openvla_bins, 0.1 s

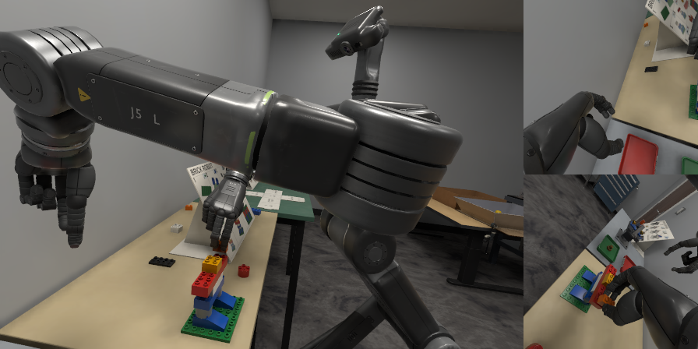R -89 151 587, -26 95 19, -15 15 -98, 10, tips 14 33 124, 24 58 125, 5 59 125, -10 43 56, -22 42 51. L -261 74 365, -10 98 17, 62 19 -76, 49, tips 15 -15 124, 23 -79 125, 6 -78 125, -10 -40 66, -21 -39 60. Base. Camera 390, 10 -98 -16

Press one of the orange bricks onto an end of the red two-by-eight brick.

128 130 128 127 128 128 0 128 128 128 128 128 128 128 128 128 128 128 128 128 128 128 128 128 128 128 128 128 129 128 128 128 128 128 128 128 128 128 128 128 128 128 128 128 128 128 128
